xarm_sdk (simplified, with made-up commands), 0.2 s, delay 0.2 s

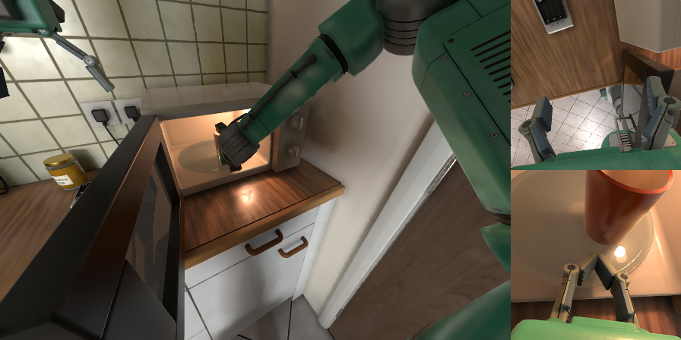R 614 -171 15, 77 -9 -64, -11 -99 0, 0. L 539 122 261, 0 0 -100, 0 -100 0, 116. Camera 122 -39 312, 75 -36 -55, -43 -90 0
right.set_servo_cartesian([614.0, -170.9, 14.7, 179.8, -50.5, -6.2])
right.set_gripper_position(0)
left.set_servo_cartesian([538.5, 122.4, 260.6, -179.9, 0.1, 0.0])
left.set_gripper_position(850)

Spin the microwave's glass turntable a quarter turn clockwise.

right.set_servo_cartesian([618.3, -108.8, 10.1, 180.4, -50.0, -4.2])
left.set_servo_cartesian([539.3, 122.4, 260.3, -180.0, 0.0, 0.0])
